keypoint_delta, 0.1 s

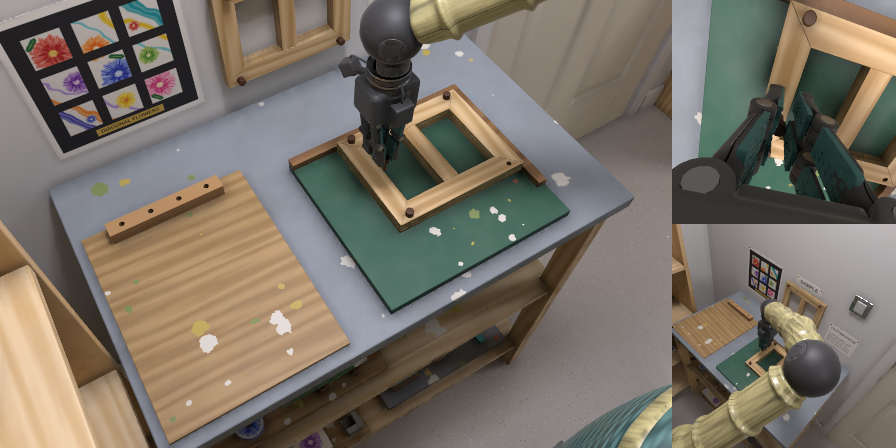R 68 773 652, -1 100 0, 86 1 51, 12. Base. Camera 890, 0 84 55, 100 0 0

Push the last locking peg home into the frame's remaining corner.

R564502512512500506492499494 B500500500
